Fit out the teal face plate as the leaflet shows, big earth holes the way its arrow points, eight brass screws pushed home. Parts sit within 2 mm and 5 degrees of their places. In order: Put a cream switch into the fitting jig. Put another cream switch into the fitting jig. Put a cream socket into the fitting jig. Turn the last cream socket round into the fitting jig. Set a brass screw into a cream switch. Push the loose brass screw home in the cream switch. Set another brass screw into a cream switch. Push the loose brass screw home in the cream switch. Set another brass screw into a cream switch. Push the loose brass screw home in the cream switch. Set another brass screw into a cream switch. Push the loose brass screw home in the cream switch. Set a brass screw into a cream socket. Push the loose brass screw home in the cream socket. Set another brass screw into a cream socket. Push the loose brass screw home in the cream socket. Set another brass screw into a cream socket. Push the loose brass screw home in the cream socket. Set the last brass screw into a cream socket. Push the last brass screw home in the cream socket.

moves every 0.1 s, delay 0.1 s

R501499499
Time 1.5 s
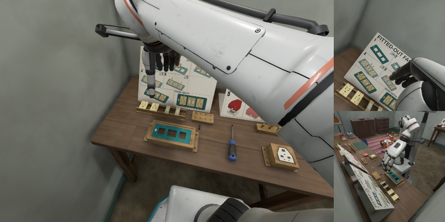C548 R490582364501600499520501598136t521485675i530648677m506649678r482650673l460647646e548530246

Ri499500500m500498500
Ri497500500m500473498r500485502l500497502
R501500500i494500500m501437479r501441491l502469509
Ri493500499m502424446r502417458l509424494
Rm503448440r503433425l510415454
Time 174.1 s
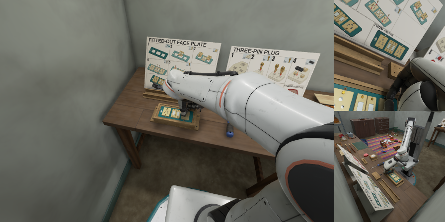C549 R529642371505600492557504582000t524554654i527575656m510562597r486558586l469557578e543531258

R500492499t500497500i499504500
R500494498502500501500t500493500i499508500m500500503r500500503l500500502
R499497496503500502500t500493501l501498504
R498498493503500502500t500498501i499504501m499500503r500501504l501498504
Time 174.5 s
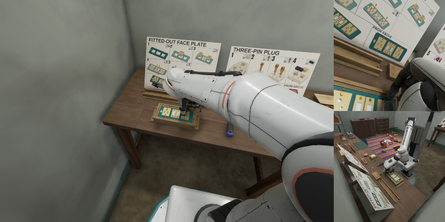C549 R529640370504600494557503582002t524549654i526582656m510561599r486558588l469557579e544531256

R496497492503500502500t500501500i499502501m499500503r500500503l501499503
R497497494503500502500m500500503r500500503l500500502
R499498496503500502500m500500503l500500502
Rm500501503r500499502
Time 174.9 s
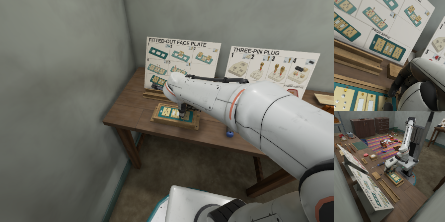C549 R527639368501600499557500582004t524548654i525585657m509561603r486558592l469555583e546531252

R501500499501500501500
hold
hold
R500500500
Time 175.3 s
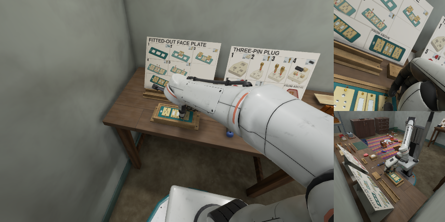C549 R527639368500600500557500582004t524548654i525585657m509562605r486557593l469555584e546531250

R500502500
R500503499
R500504499
R501504499
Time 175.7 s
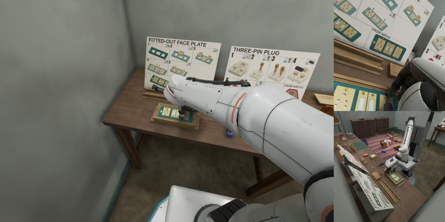C549 R526641368500600500557500582004t524548654i525585657m509562605r486557593l469555584e546531251

R501504500
R501504500
R500505499
R500506499i500500501
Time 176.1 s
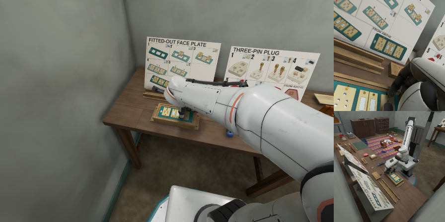C549 R527642368500600501557500582004t524548654i525584656m509562605r486557593l469555584e546531251

R500505499
hold
hold
Ri499501502
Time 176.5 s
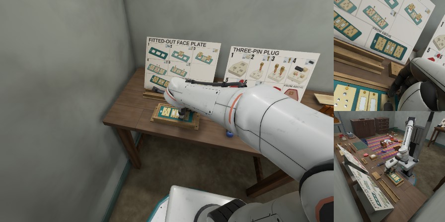C549 R526643368500600501557499582003t524548654i526584655m509562605r486557593l469555584e546531252

Ri499502503
hold
R501500498
R501492498i499502503
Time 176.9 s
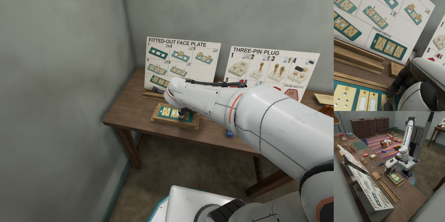C549 R526642368500600501557499582004t524548654i525584656m509562605r486557593l469555584e546531251

R505487502498500498500i499502503
R513486508495500495500i500499500
R523492514493500493500i500499498
R532497520492500491500
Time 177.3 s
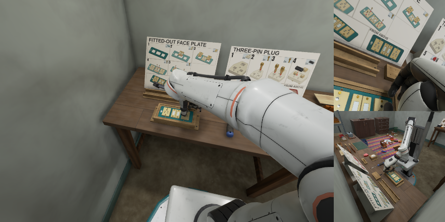C549 R531638370504600496557501582004t524548654i525586658m509562605r486557593l469555584e545531252

R540499524491501490500
R545499526491501489500
R545500526491501489500
R542500524492500489500
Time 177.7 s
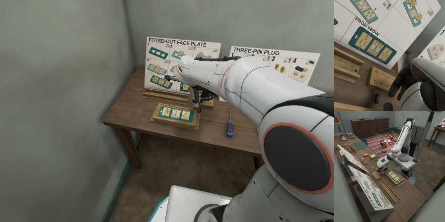C549 R549637380518597482558504581004t524548654i525585657m509562605r486557593l469555584e542532266

R536502521492500489500
R529505517492501489500
R518508511494500490500
R508510506496500492500
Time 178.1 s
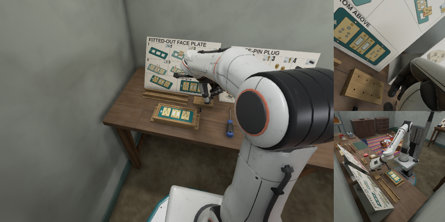C549 R557640388532590469560507580004t524548654i525585657m509562605r486557593l469555584e535538282

R502508502498500495500
hold
R500500499500499499500
hold
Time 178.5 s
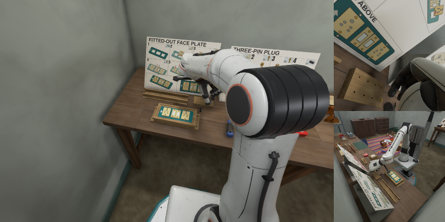C549 R559643389537586466560506580004t524548654i525585657m509562605r486557593l469555584e534540288

hold
hold
R500502500
R499506500
R499507500
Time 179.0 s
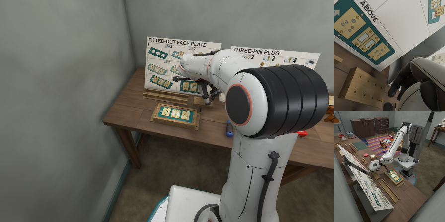C549 R559644389537586466559506580004t524548654i525585657m509562605r486557593l469555584e533541289

R500506500
R501504499
R501502499
hold
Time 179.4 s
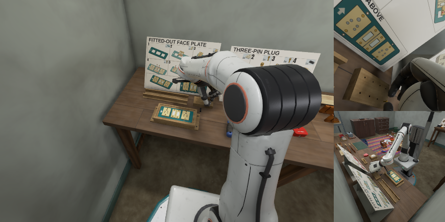C549 R558647389537586466559506580004t524548654i525585657m509562605r486557593l469555584e533541290

hold
Rt500502500i500497500
Rt500504500i501495500
Rt500504500i501495500
Rt500504500i501495500
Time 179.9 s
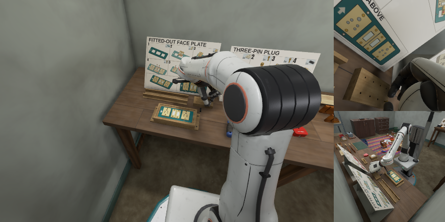C549 R558647390537586466559506580001t524550654i525583657m509562605r486557593l469555584e533541290

Ri500495500
Rt500503500i500495500
Rt500503500i500495500
Rt500504500
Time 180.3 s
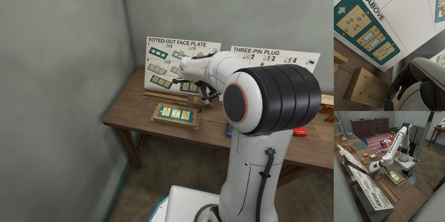C549 R558647390537586466559506580000t524554654i526577657m509562605r486557593l469555584e533541290

Rt500504500
Rt500500499i500498498
Ri501497498m500500498r500501498l501501498
Rt501501499i501496498m500500497r500501497l501501497
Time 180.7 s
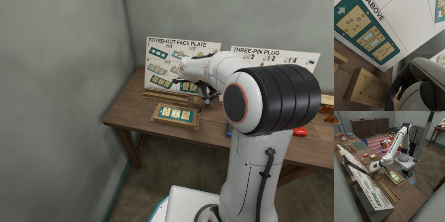C549 R558647390537586466559506580000t524556655i526575657m509562605r486557593l469555584e533541290

Rm500500496r500501496
Ri500498499l500500498
hold
R500498499
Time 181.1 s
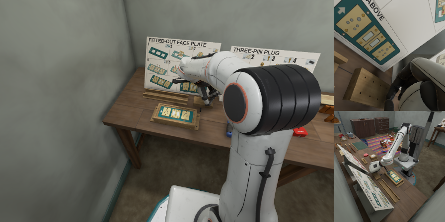C549 R558647390537586466559506580000t525555655i527574657m509562601r486558589l470556581e533541290

R500496499
R500493499
R501489498
R500481498
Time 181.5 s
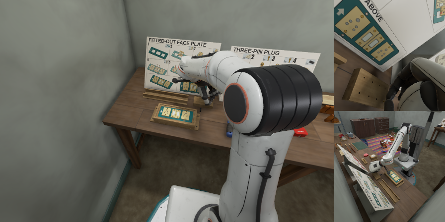C549 R558645389537586466559506580000t525555655i526574657m509562601r486558589l469556581e533541289

R497477496
R485481487501500501500
R472490476501500502500
R464497470
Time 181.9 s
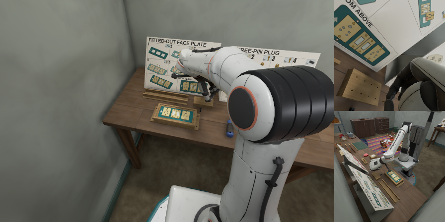C549 R553637386536587467559506580000t525555655i526574657m509562601r486558589l469556581e533538281

R462499469500500501500
R461500468500501502500
R461500468500501502500
R464500470
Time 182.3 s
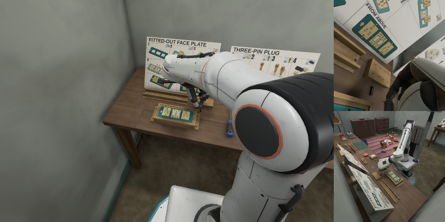C549 R539637374535588468559505580000t525555655i526574657m509562601r486558589l469556581e531536274

R467500472499500502500
R473500477
R479500482
R488503490499501501500
